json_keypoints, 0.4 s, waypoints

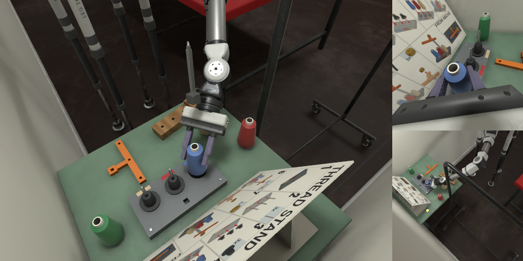R 898 -308 878, 33 -78 -53, -92 -39 0, 45. Base. Camera 1135 -504 1379, -46 41 -79, 72 69 -7
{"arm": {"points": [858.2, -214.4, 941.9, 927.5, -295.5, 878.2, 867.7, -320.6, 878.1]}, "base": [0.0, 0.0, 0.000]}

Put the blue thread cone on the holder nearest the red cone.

{"arm": {"points": [858.2, -214.6, 941.1, 933.8, -293.0, 877.3, 861.5, -323.4, 877.1]}, "base": [-0.1, 0.0, 0.000]}
